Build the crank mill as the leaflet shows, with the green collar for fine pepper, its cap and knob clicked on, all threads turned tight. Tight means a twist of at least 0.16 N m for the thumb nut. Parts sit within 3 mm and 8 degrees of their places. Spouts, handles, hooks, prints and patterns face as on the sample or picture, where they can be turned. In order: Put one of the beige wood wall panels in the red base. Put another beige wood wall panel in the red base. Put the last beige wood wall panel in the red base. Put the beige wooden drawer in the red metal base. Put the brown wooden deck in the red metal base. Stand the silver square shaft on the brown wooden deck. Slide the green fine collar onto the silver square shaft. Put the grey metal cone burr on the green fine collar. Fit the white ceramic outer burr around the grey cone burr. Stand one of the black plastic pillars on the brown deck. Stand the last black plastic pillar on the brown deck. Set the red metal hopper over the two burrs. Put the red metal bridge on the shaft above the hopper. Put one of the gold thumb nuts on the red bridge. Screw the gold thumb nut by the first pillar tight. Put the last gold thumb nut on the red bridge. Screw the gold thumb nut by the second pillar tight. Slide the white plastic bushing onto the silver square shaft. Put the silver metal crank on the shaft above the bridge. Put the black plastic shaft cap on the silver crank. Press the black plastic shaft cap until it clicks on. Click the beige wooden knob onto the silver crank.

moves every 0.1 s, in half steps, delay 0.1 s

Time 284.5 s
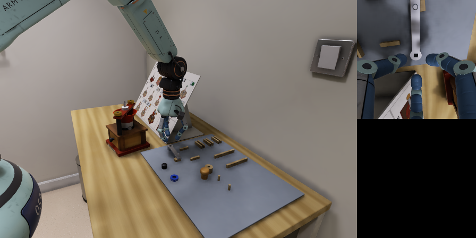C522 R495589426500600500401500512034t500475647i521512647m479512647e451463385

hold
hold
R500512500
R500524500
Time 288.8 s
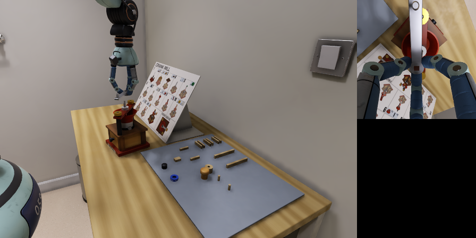C522 R453550435499600498421500562016t500484646i514508646m487507646e421437373

R494512502
hold
hold
hold
R502502499498500501500
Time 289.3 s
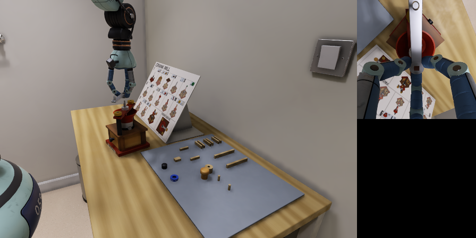C522 R452552436498600498422500562016t500484646i514508646m487507646e420438374

R501506498498502501500
R501510498498502501500
R499510498496502499500i479489487m520488487
R500510500
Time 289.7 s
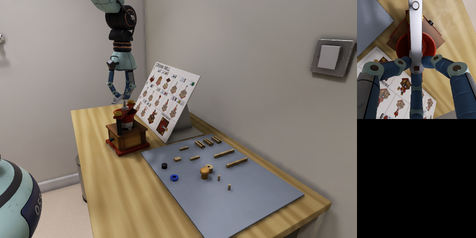C522 R452553435498600497422501563016t500484646i514508646m487507646e421438375

R500510500
R500510500
R500510500
R500510500
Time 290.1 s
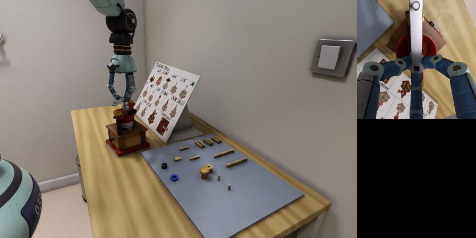C522 R452556435498600495423502563016t500484646i514508646m487507646e422439377

R500508500
R500508500
R500510500
R500510500
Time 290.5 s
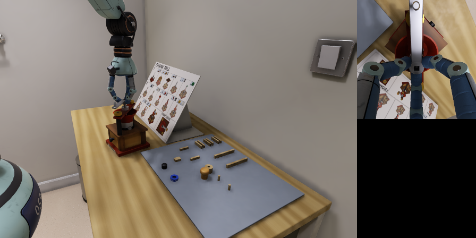C522 R452558435498600495423502563016t500484646i514508646m487507646e422440378

R500510500
R500510500
R500508500
hold
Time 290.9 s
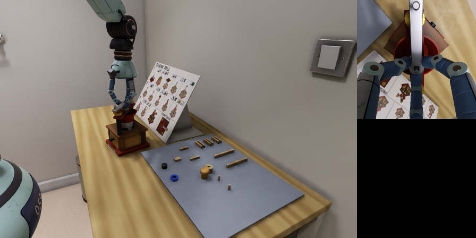C522 R452560435498600495423502563016t500484646i514508646m487507646e423441379

R500500500
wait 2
Rt500512494i485492491m514492492
Rt500503498i495497498m504497498
Rt500499500i501501500m499501500
Rt500497500i503502500m497502500
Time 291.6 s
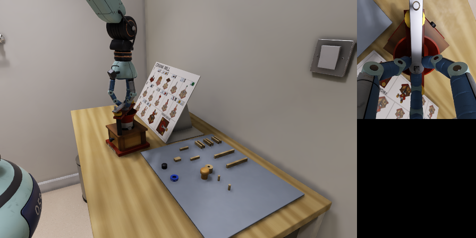C522 R452561435498600495423502563017t500483646i515508646m486508646e423441379

Rt500495500i504503500m495503500
Rt500494500i505503500m493504500
Rt500496500i503502500m495503500
hold
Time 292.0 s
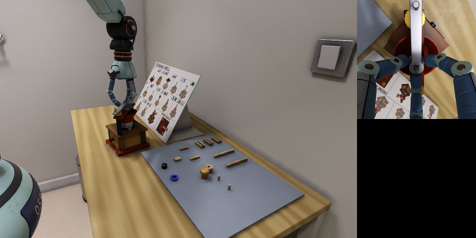C522 R452560435498600495423502563029t500477646i520511647m481511646e423441379

hold
hold
R500486500
R502470499
R505448495502500499500
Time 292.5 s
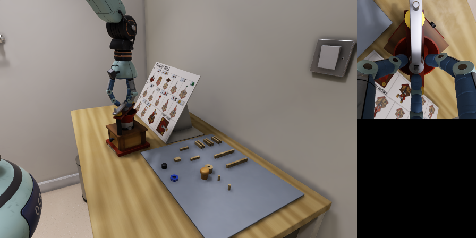C522 R452559435498600495423502563031t500477646i520512646m479512646e423441379

R512442484
R533466464
R555504445
R562536441502500499500
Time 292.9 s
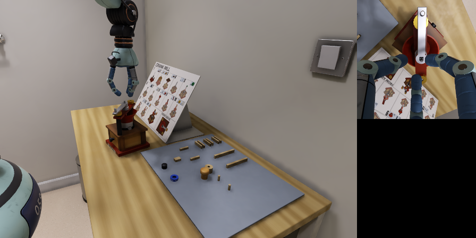C522 R456550431499600496423501563031t500477646i520512646m479512646e421437372

R561552442
R557560445502500499500
R553564446
R554564448501500498500
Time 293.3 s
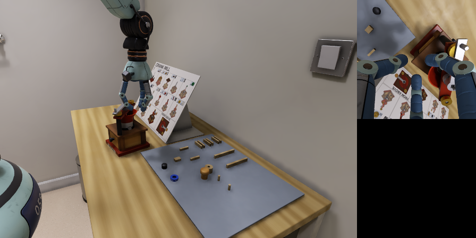C522 R469560419498600498423500563032t500477646i520512646m479512646e429439370

R552566448
R552568448501500498500
R550570449
R547568454501500498500
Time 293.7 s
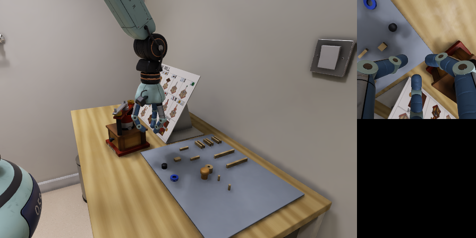C522 R480574407499600499423500563032t500476646i520512646m479512646e439445371

R543564459
R532556466
R522546475502500499500
R513534488
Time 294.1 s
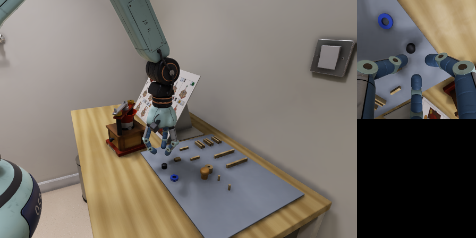C522 R489588398499600500423500563032t500476646i520512646m479512646e450453371

R509522493
R501512498
hold
hold
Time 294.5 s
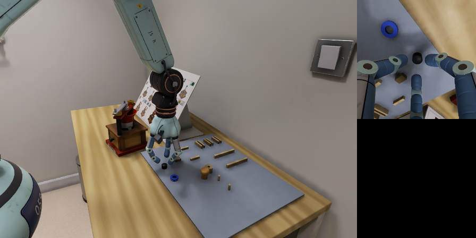C522 R491593396499600500423499563032t500476646i520512646m479512646e454456371

hold
R501512502t500502499i497498499m503499499
R499524502499500498500t500505498i493496497m507496497
R498526501t500502500i498499499m502499499
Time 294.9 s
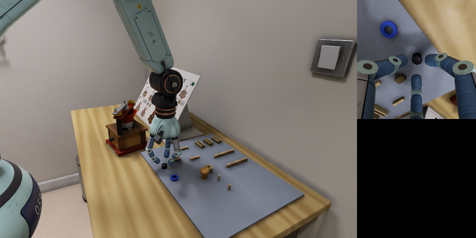C522 R491594396500600500423499563031t500477646i520511646m479512646e454457372

R500520500t500504499i494497498m506497498
R500512500t500497502i504502502m497501502
hold
Rt500497501m496502502
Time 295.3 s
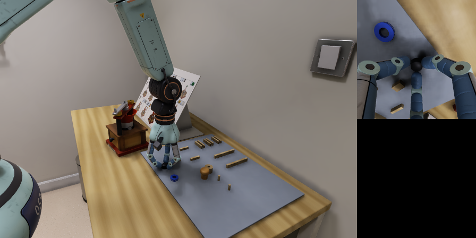C522 R491599396500600500423500563021t500480645i515509645m484509645e456460373

hold
Rt500505500i496498500m504498500
hold
Rt500505500
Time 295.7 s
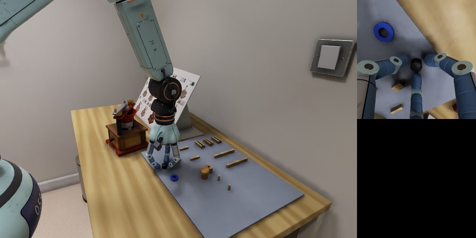C522 R491599396500600500423500563028t500478647i519511647m481511647e456460373

Rt500505500i496498500m504498500
Rt500505500i496498500m504498500
Rt500505500i496498500m504498500
Rt500503498i496498498m504498498
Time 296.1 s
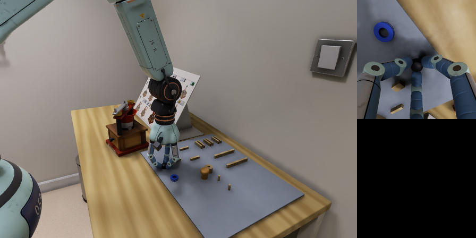C522 R491599396500600500423500563016t500485647i514508647m486508647e456460373

Rt500508495i489493493m511493493
Rt500514492i482489488m518489488
Rt500516491i480488487m519489487
Rt500515492i481489488m518490489
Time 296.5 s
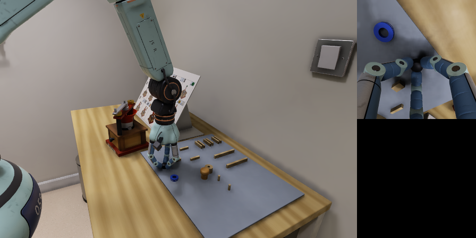C522 R491599396500600500423500563013t500486646i513508646m487507646e456460373

hold
hold
R500484500
R497466503
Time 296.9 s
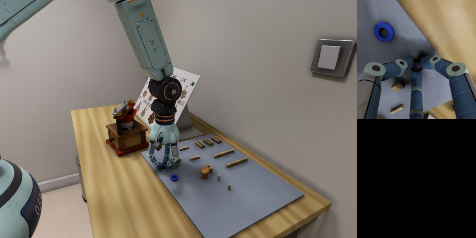C522 R491599396500600500423500563013t500486646i513507646m488507645e456460373

R485446514
R474432526
R461422538
R453422546
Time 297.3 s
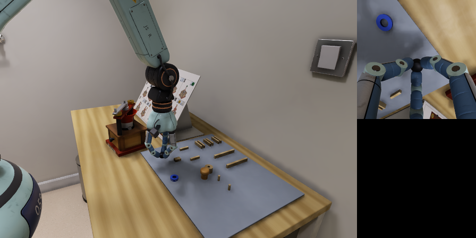C522 R488588399501600500423500563013t500486646i513507646m488507645e449452372

R448424552
R447426554
R445430555
R443430555
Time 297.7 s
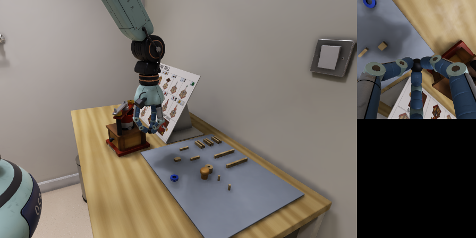C522 R477571410501600500423501563013t500486646i513507646m488507645e436443371

R441432558
R443436557
R443442557
R443450557
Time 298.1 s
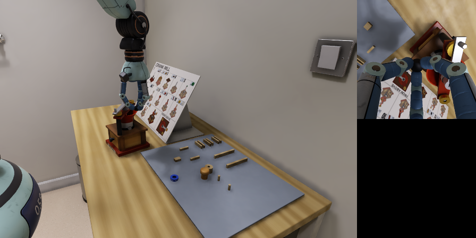C522 R465557423501600500423501563013t500486646i513507646m488507645e425437369

R449468549
R459488540
R476506525
R489516511
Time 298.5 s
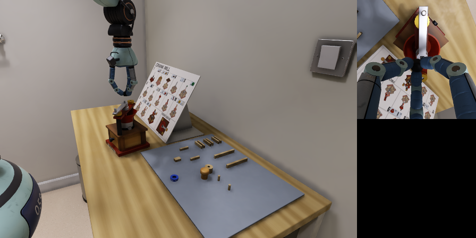C522 R454549434501600500423501563013t500486646i513507646m488507645e419436371

R497512503
R500504500
hold
hold
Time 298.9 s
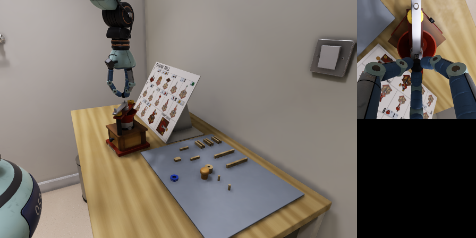C522 R452551435500600500423500563013t500486646i513507646m488507645e420437373

R500502500
R500506500
R500510500
R500510500502500499500
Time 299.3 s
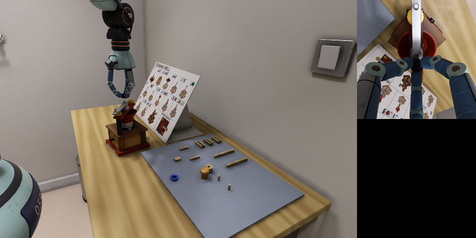C522 R452552435500600500423500563013t500486646i513507646m488507645e420437373

R500512500
R499510498
R500510500
R500508500
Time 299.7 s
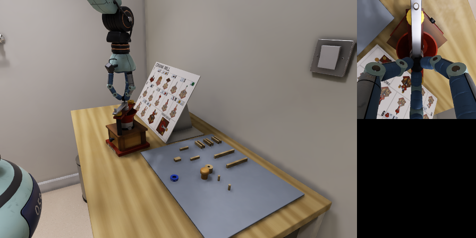C522 R452554435501600501423500563013t500486646i513507646m488507645e420437374

R500508500
R500508500
R500508500
R500506500
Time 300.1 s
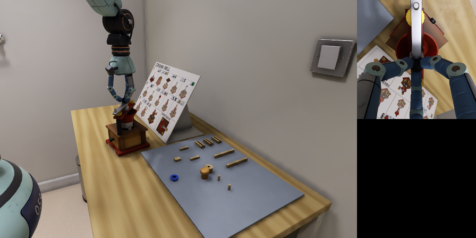C522 R452556435500600501423500563013t500486646i513507646m488507645e421438375

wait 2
Rt500511495i487491492m513493493
Rt500503499i496497498m504498498
Rt500499500i501501500m499501500
Rt500497500i503502500m497502500
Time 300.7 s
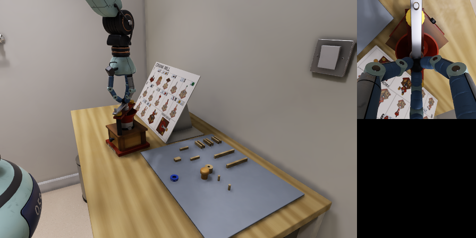C522 R452557435501600501423500563013t500486646i513507646m487507646e421438375

Rt500494500i504503500m495502500
Rt500493500i506503500m494503500
Ri504502500
Rm498502501
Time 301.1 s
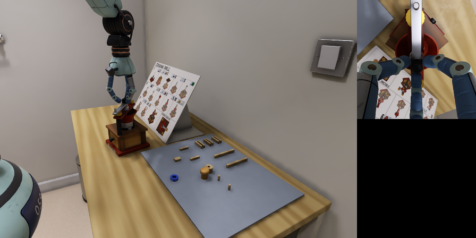C522 R452557435501600501423500563024t500480646i517510646m483510646e421438375

hold
Ri500500501
hold
R500498500
hold
R500496500
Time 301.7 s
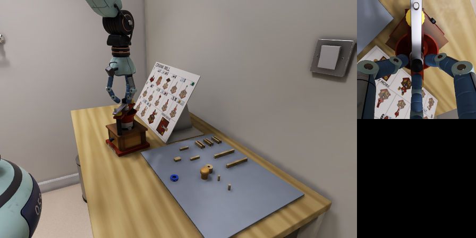C522 R452557435501600501423500563029t500477646i519511647m481512647e421438375

R500494500
R500490500
R500484500
R499482498
